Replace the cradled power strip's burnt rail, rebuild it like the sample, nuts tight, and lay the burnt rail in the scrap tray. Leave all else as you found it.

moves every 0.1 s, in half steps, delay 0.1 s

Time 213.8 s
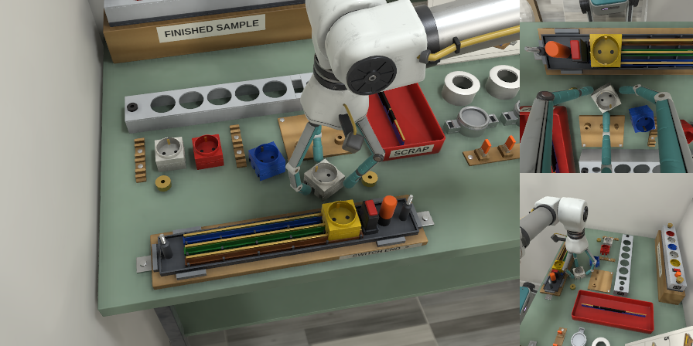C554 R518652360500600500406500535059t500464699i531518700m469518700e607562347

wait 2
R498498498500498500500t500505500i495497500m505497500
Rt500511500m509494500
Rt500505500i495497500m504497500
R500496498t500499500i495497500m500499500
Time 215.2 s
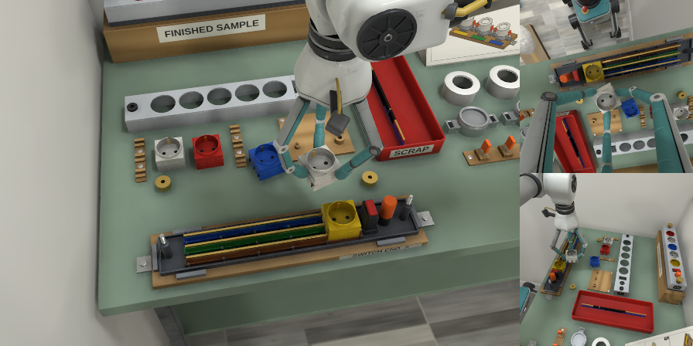C554 R513629346500600501421499562043t500472699i522513699m475516699e603546343

R481546443498536500500e474502505
R490530470498518500500e492506504
Ri482491494m520484493e502506502
hold
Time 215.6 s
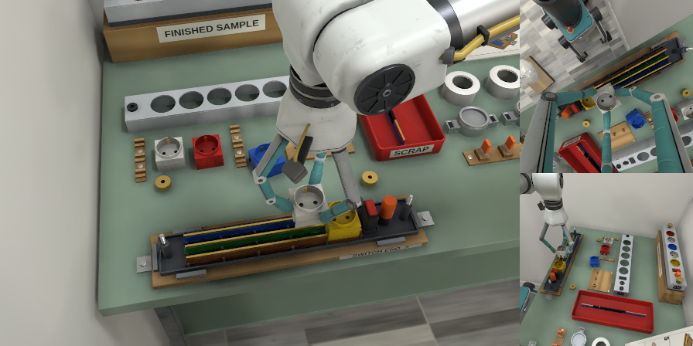C554 R510635337500600500435500576043t500472699i522513699m475516699e599546343

hold
R498498498
hold
R498500496
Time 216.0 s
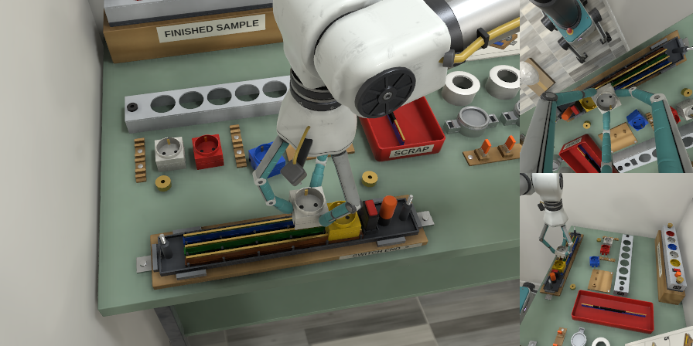C554 R510636337500600500436500577043t500472699i521513699m474516699e599546343

R498516496
R498534496500498500500
R498546496
R498550496
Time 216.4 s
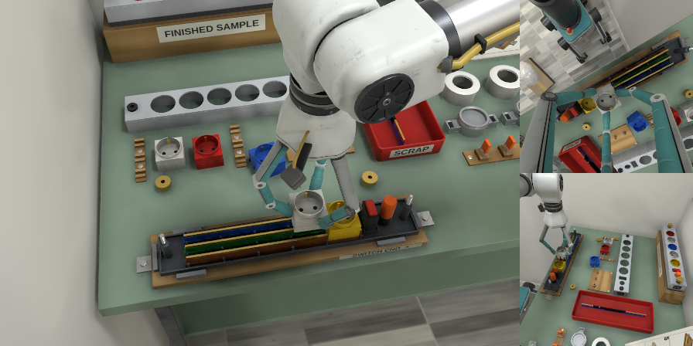C554 R510638337500600500436500576043t500472699i521513699m474516699e599547344

R500542498i484490495m521484492
R500532498
R498516498
hold
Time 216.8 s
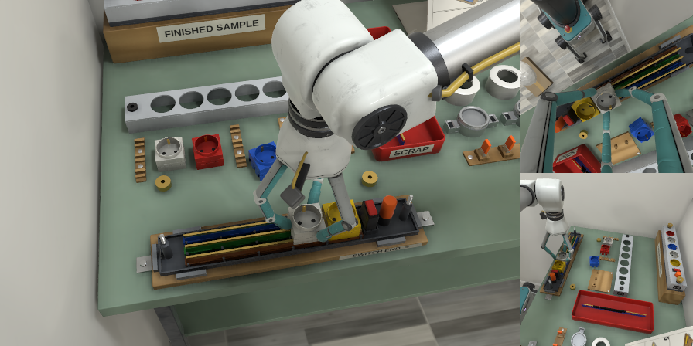C554 R510646337500600500435500576043t500471699i521513699m474515699e598552346

hold
hold
Rt500508498i492495498m510492497
R498498498502498500500t500499500i500500501m500500501
Ri501500500m499500500
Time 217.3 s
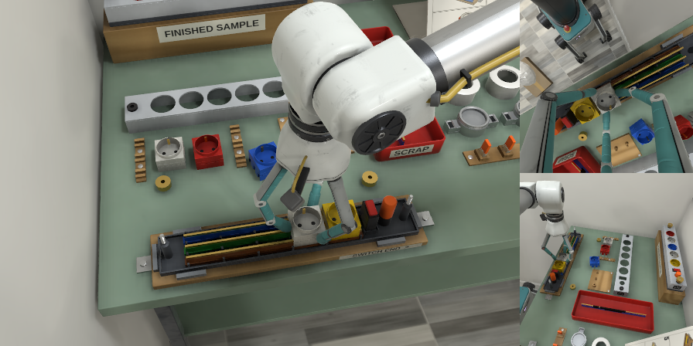C554 R510647337500600500435500576044t500471699i522513699m473516699e598552346

R500500498500500500500t500499500i501501500m499501500
R500500498500502500500t500499500i502501499m499501499
R500498498500504500500t500498500i502501500m498501500
R498496498500502500500t500495500i507504500m496502500
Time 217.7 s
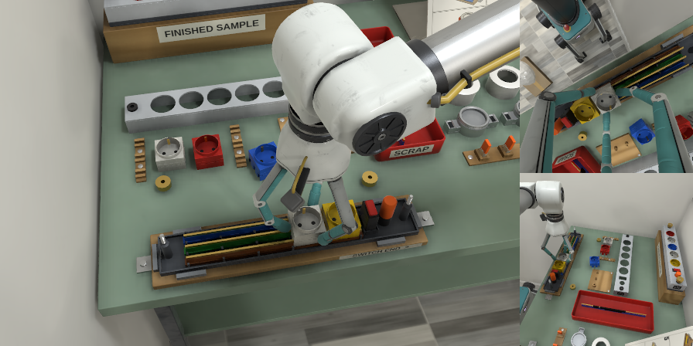C554 R510647337500600500435500576049t500468699i524514699m471517699e598552346

R498494496500500500500m497501500
R498482498t500498500m499500500
R500468498i502501500
R500456498
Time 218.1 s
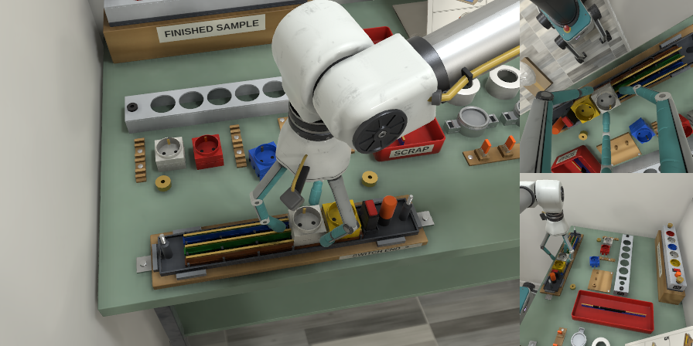C554 R510645337500600500435500576059t500464699i530518699m469518699e598552346

R498452500500498500500
R489458521500494500500
R478470547500490500500e490496501
R466482578500484500500e474506507
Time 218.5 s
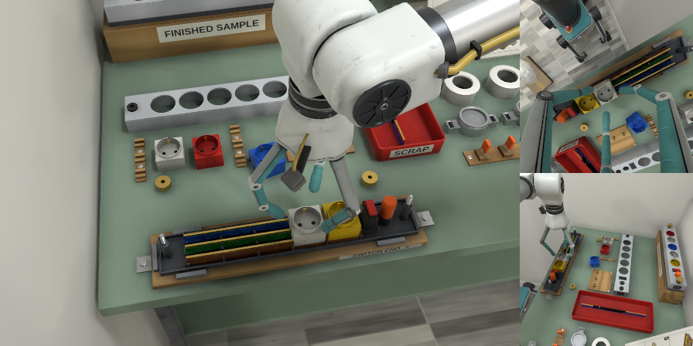C554 R509638339500600500434500575058t500465699i530518699m469518699e599549345

R457494602500478498500e463518512
R452506615500476498500e455530516
R450518619502474500500e449536517
R457536604502478500500e453544517
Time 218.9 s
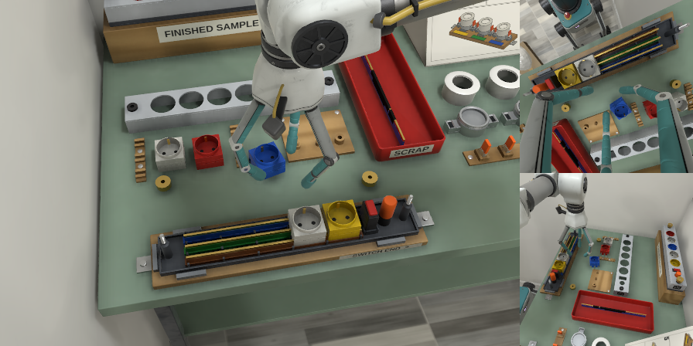C554 R502638356500600499425501566058t500465699i530518699m469518699e593551346

R466546584502482500500e459544514
R479540551502488500500e472532509
hold
hold
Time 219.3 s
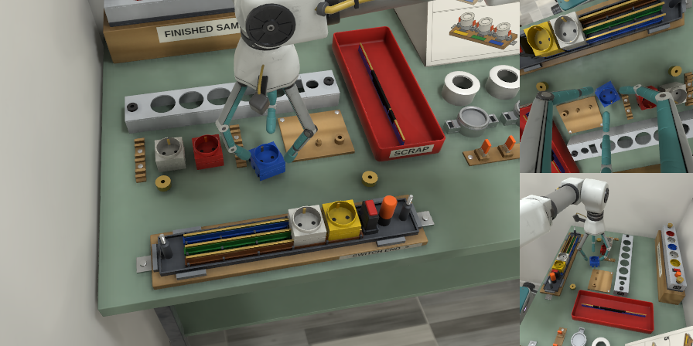C554 R497645370501600499419501558058t500465699i530518699m469518699e585557349

hold
hold
hold
R498516496
R498532496
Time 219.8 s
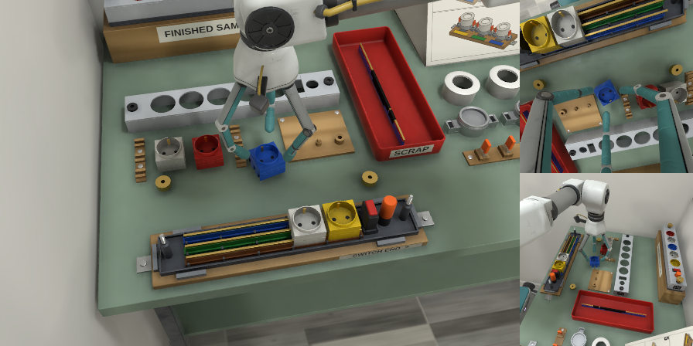C554 R497645370500600500419500558058t500465699i530518699m469518699e585558349

R498540496
R498532498
hold
hold
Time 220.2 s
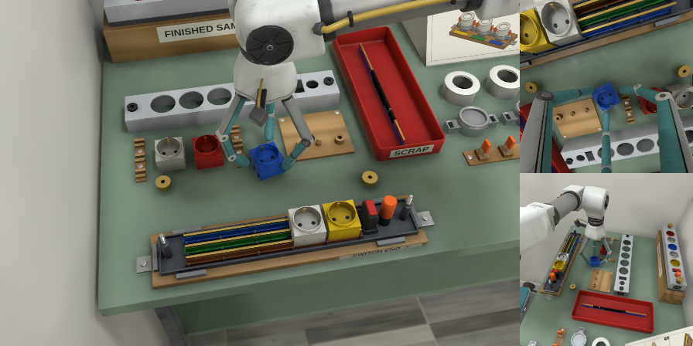C554 R496651370500600500419500558058t500465699i530518699m469518699e584561350

hold
R500500498
hold
hold
Rt500505500i496497500m505497500
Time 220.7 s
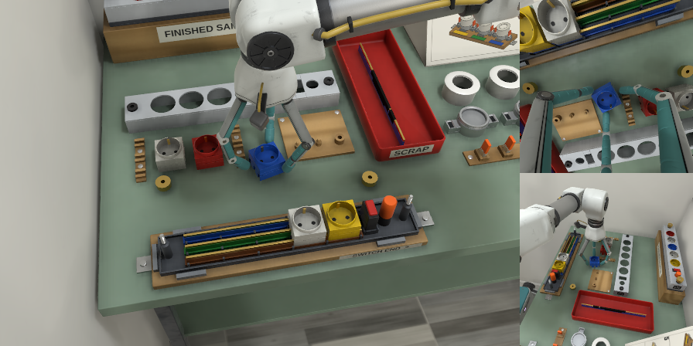C554 R496652370500600500419500558058t500465699i530518699m469518699e584561350

R498498498500498500500t500510500i492495500m509495500
R498498498500500500500t500503500i495497500m505497499
R498496498t500508498i489494497m512493497
R498484496t500514496i483490495m519487494
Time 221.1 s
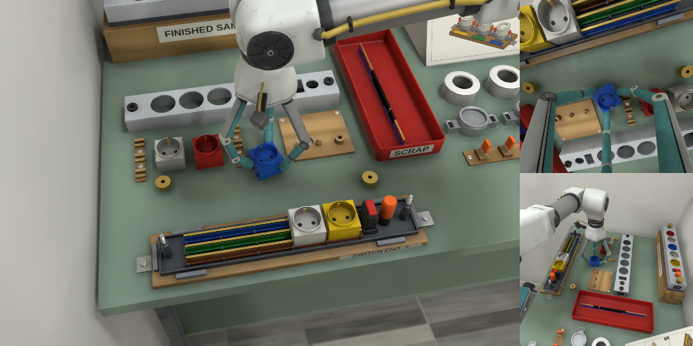C554 R496652370500600500419500558047t500469699i525514699m474516699e584562350

R500468492500502500500t500515496i483490495m519487494
R501448472500506500500m519487494
R501432446500512500500e515458489
R501420414502518500500e517446485
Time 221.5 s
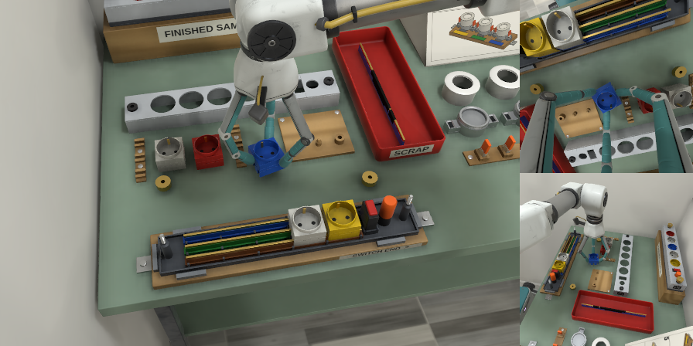C554 R497647368500600500420500560045t500471698i523513698m474516699e585560349

R502416388500522500500m519486494e517436481
R505426374500526500500e517440479
R505442372500526500500e511450481
R506482386498524498500e503468488
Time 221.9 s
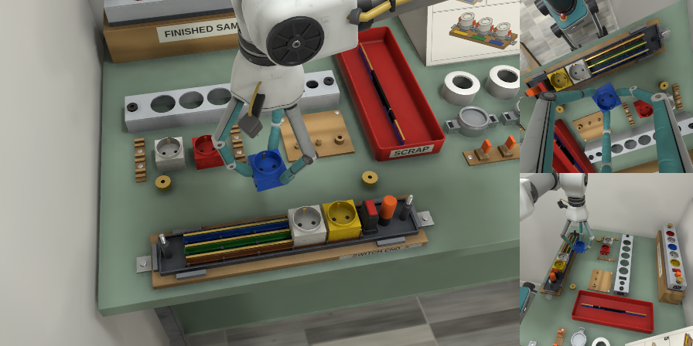C554 R497634350500600501428499570044t500471698i523513698m475515699e588549346

R503516408498518498500
R501526442498512500500i485492496m518485494
hold
R499504490
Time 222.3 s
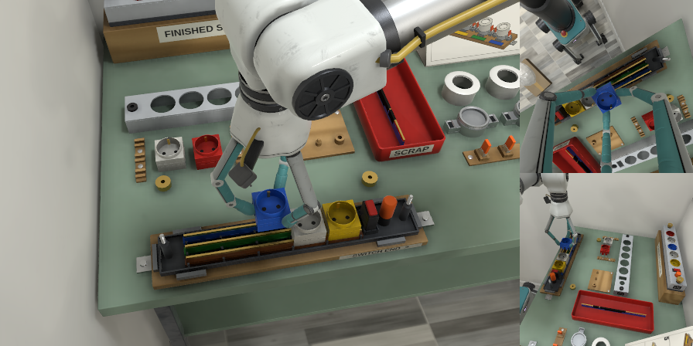C554 R498635335500600500436500577044t500471698i523513698m474515699e587545344

hold
hold
hold
R500516498
R502536496500498500500
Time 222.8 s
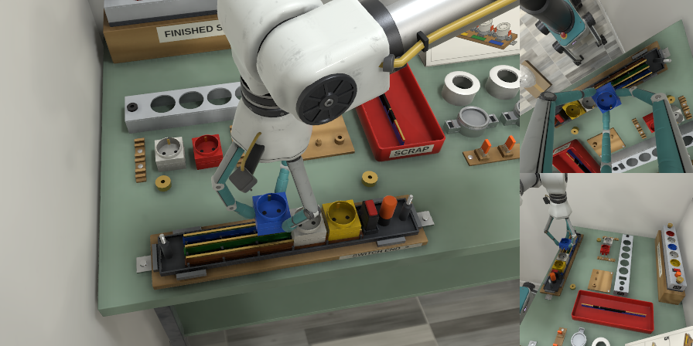C554 R498635335500600500436500577044t500471698i523513698m474515699e588545345

R502550496
R500552498
R498542498
R498530498
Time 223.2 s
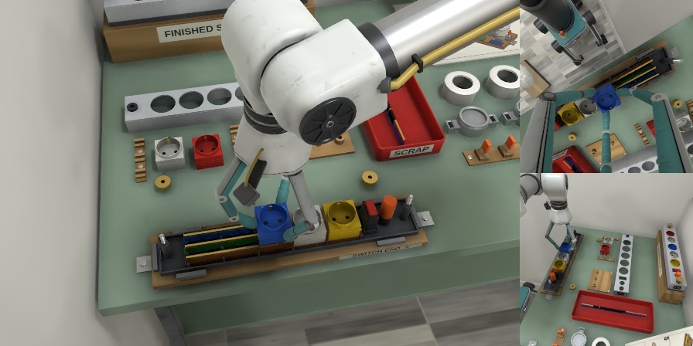C554 R498642335500600500436500576044t500471698i522513698m474515699e587549346

R500518498m518484493
hold
hold
hold
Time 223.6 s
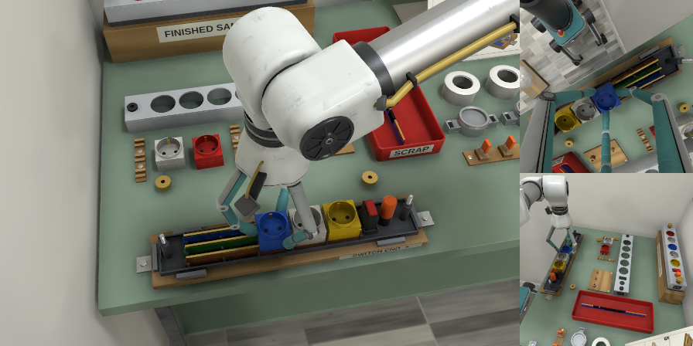C554 R498647335500600500436500576044t500470698i522513698m474514699e587552347

Rt500507498i493496498m509492497
R498498498500498500500t500501500i500500501m500500501
Rt500499500i501500500m499501500
R498498498500500500500t500499500i501501500m499501500
Rt500498500i502501500m499500500
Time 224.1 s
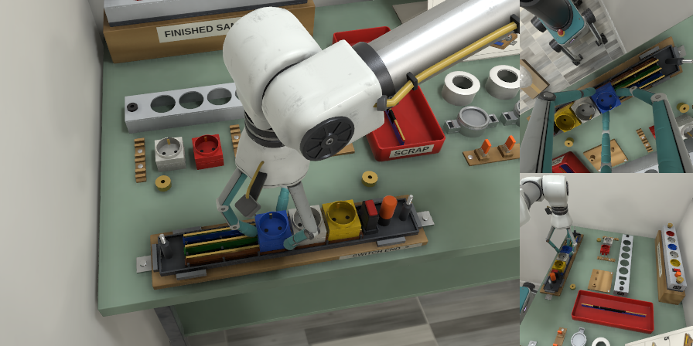C554 R498647335500600500435500576048t500469699i523514699m472515700e587552347

R498500496502504500500t500498500i502501500m498501500
R498498496502502500500t500497500i502501500m498501500
R500494496t500499500
R500482498500498500500i504502500m499501500
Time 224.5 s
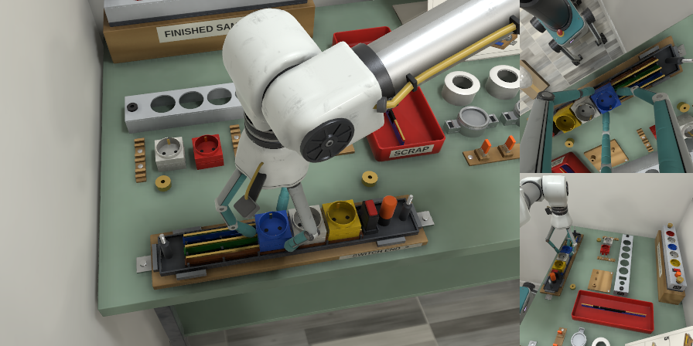C554 R498647335500600500436500577052t500466698i526515699m470516699e586552347

R500468498t500499501i505502500
R498456498e504476492
R496452500
R481458515i501501501
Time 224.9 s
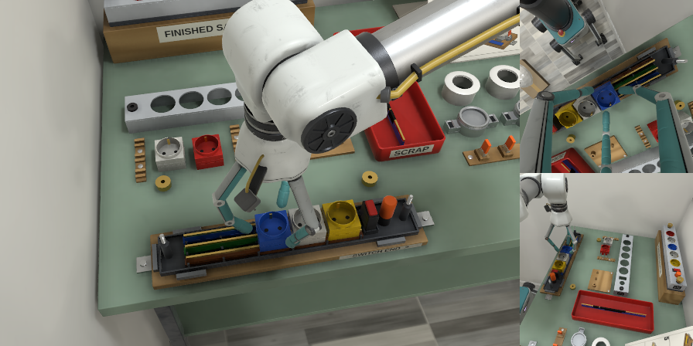C554 R498643335500600500435500576057t500465699i530517699m469517699e587549346

R462470532
R439482555
R422492572500502498500
R410498583e416520502
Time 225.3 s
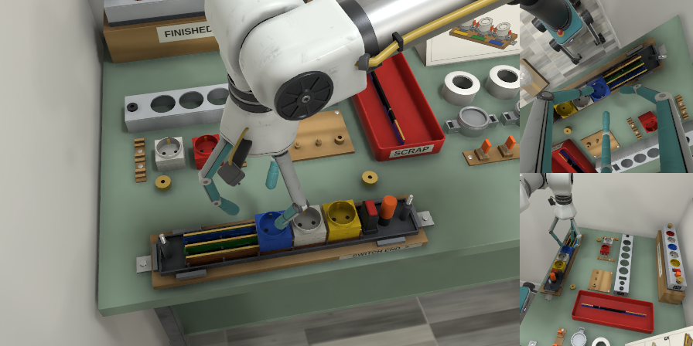C554 R493637340500600500435500576059t500464699i531518700m469517699e583548346

R406506585
R406514585
R406520587
R408524587
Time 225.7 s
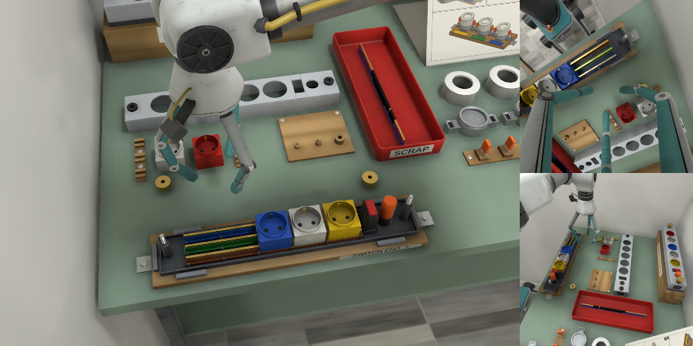C554 R478638354501600499436501577059t500464699i531518700m469517699e568552346

R408526585502502502500e395546482
R422526574
R437524557
R460516534
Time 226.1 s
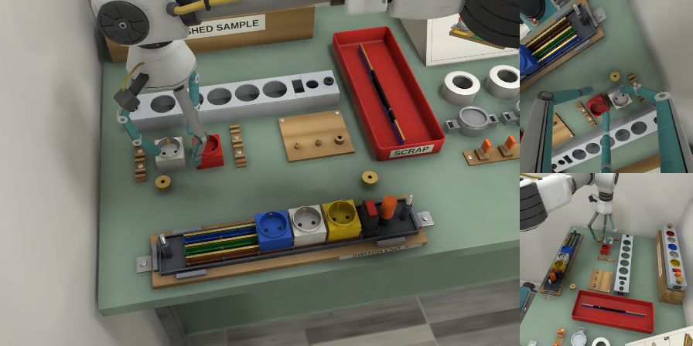C554 R463642369501600499436501577059t500464699i531518700m469517699e550560343

R481508517
R494500504
hold
hold
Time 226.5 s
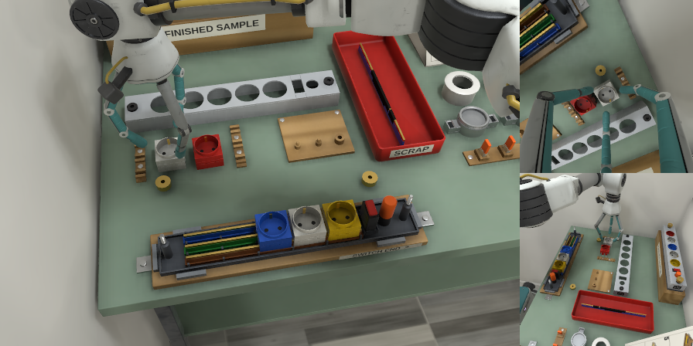C554 R458645374500600500437500577059t500464699i531518700m469517699e544563341

R498518498
R498534496
R500542496
R500532496
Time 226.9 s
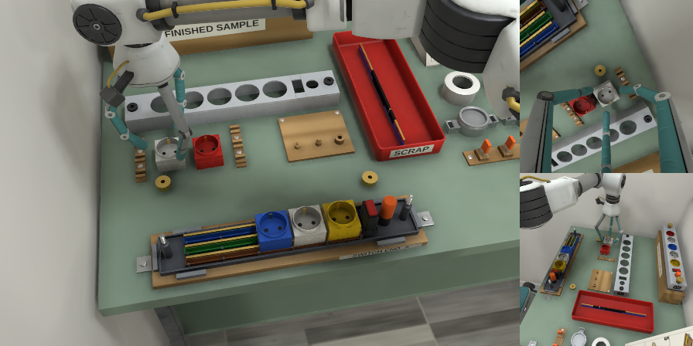C554 R458647374500600500437500577059t500464699i531518700m469517699e544565342

R500518496
hold
hold
hold
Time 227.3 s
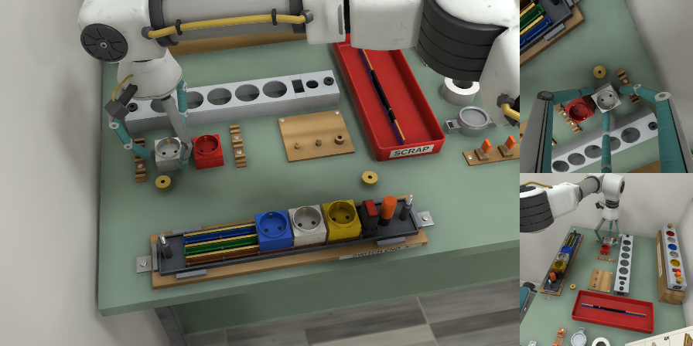C554 R458652374500600500437500577059t500464699i531518700m469517699e544567342

Rt500503500i497498500m502499500
R500498498500498500500t500508500i492495500m504498500
Rt500505500i495497500m504498500
R500496498500500500500t500505500i495497500m504498500
R500484498t500503499i496498499m504497499
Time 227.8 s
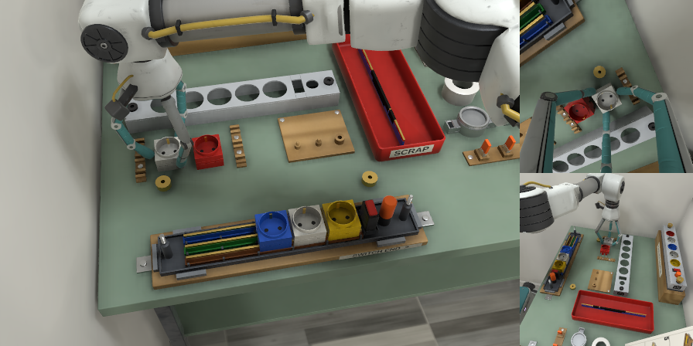C554 R458652374500600500436500577049t500470700i525515700m472517700e544567342

R498470498t500510498i488493497m512492497
R498456496t500516496i481489494m520487494e494478494
R502446494t500517495i480489493m522486493
R511430477
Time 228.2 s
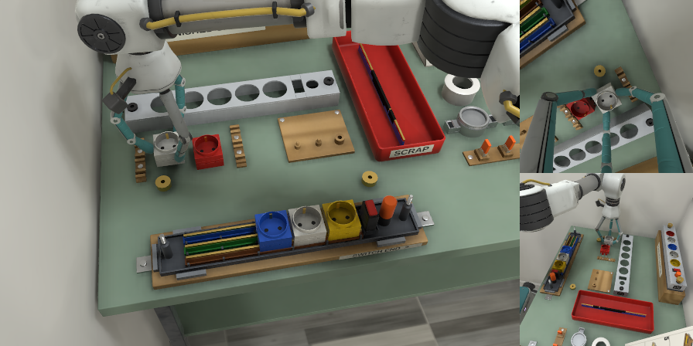C554 R458647374500600500436500577044t500472699i522513699m473516699e544564342

R526416461i482489494
R543430436t500515496e559446509
R556458419m521485493e573452512
R561480409e577460512
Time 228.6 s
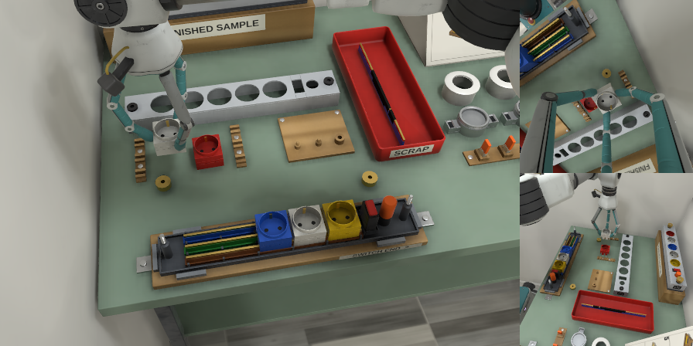C554 R462635367500600500436499577044t500472699i522513699m473516699e554554343

R563492407
R565492404
R565492402
R563494403e558474501
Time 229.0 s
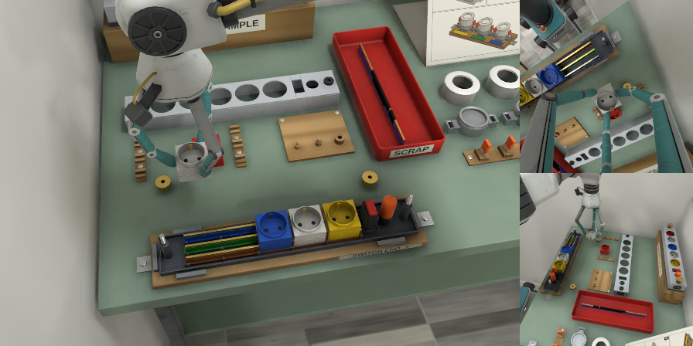C554 R472634353499600501436499577044t500472699i522513699m473516699e563550344

R563496407
R556506417
R545512434
R528514458
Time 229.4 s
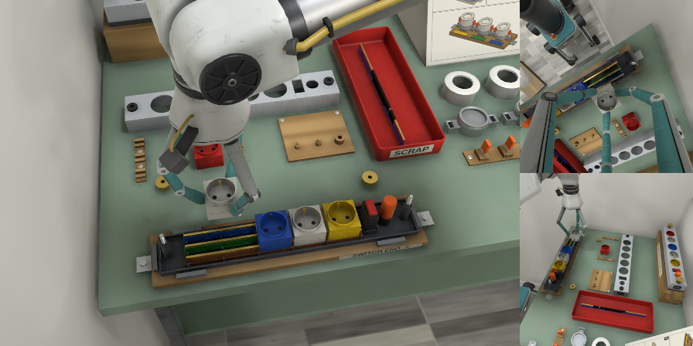C554 R483633338499600501436499577044t500472699i522513699m473516699e573545344

hold
R502502492
Ri482490494m521484493
hold
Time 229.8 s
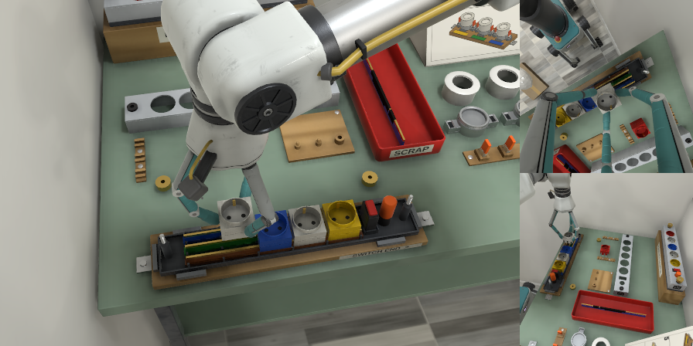C554 R486635333500600500436500577044t500472699i522513699m473516699e576546345

hold
R498516496500498498500
R500534496
R500548496500498500500
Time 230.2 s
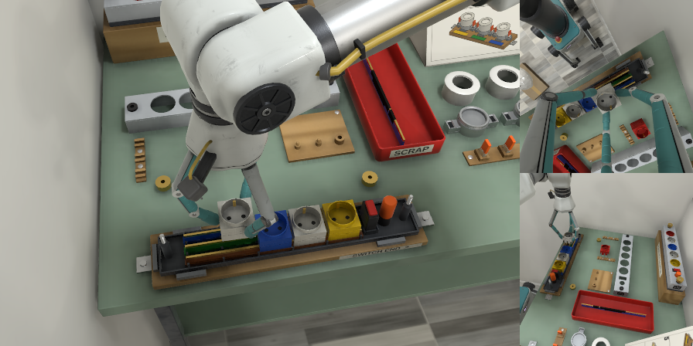C554 R486636333500600500436500577044t500472699i522513699m473516699e575546345

R500550496
R500542496e496520506
R498532496
R498516498
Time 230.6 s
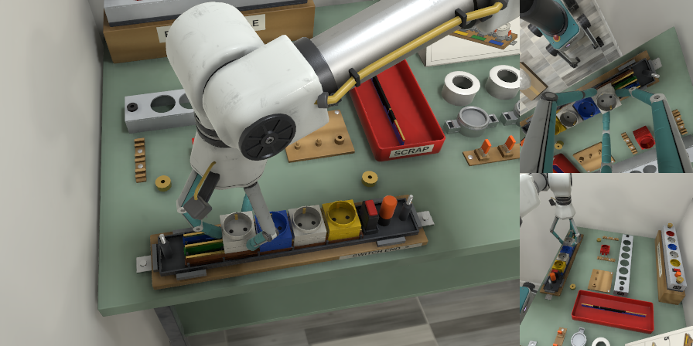C554 R486644332500600500436500576044t500472699i522513699m473516699e575550346

hold
hold
hold
R498500498502498500500t500511498i487492496m516488495
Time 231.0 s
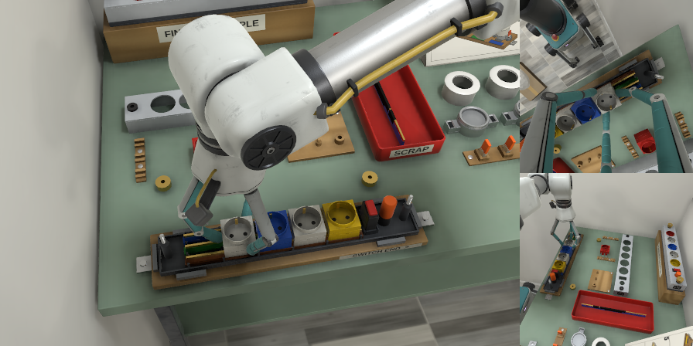C554 R486647332500600500436500576044t500472699i522513699m473516699e574551346

Rt500504499i496497499m505496499
Rt500499500i501500500m499500500
R500500498500500500500t500499500i501501500m499501500
R500500498500502500500t500499500i501501500m499501500
Rt500498500i502501500m498501500
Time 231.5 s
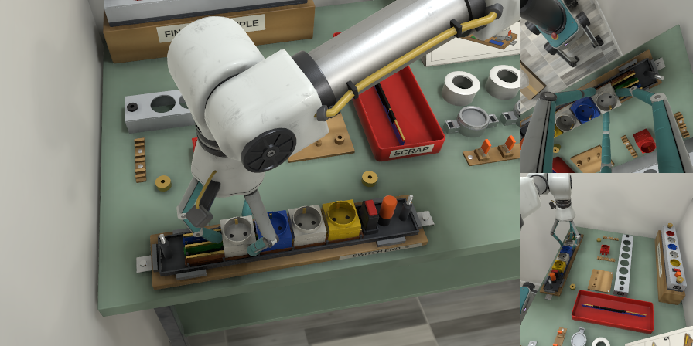C554 R486647333500600500435500576048t500470699i523514699m471517699e574551346

R498496498t500495500i506503500m496502500
R498494496t500495500i507504500
R498480496i505503500m499501500
R500468496m501500500
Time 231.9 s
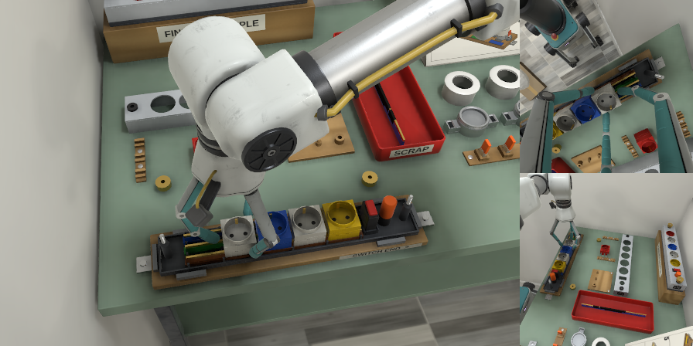C554 R486646333500600500436500577059t500465699i529518699m468518699e574550346

R500456498i501500500
R498454502500498500500
R491460521500496500500
R482470545500494500500
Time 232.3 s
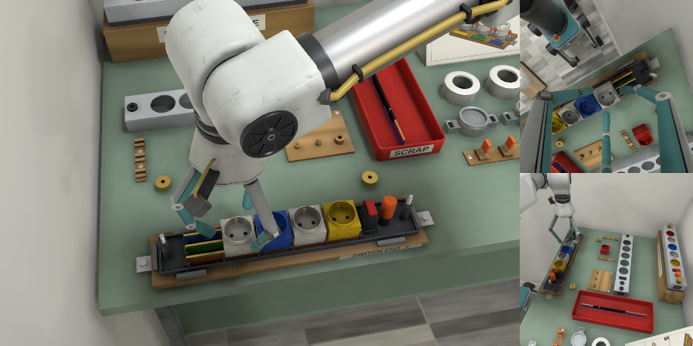C554 R486641333500600500435499576059t500464699i531518699m469518699e575548345

R474482573500492498500e484512503
R465492596500488498500e472518503
R460502608500486500500e466528506
R460510614500486500500e462534506
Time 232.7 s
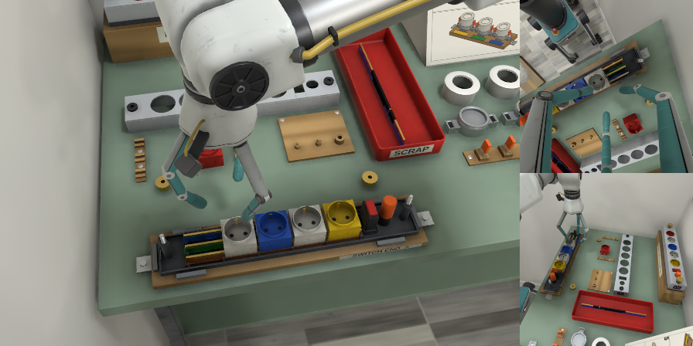C554 R483637343500600500432500573059t500464699i531518699m469518699e573549346

R460522614502486500500
R462534612502486500500
R465538598502488500500
R472534580502490500500
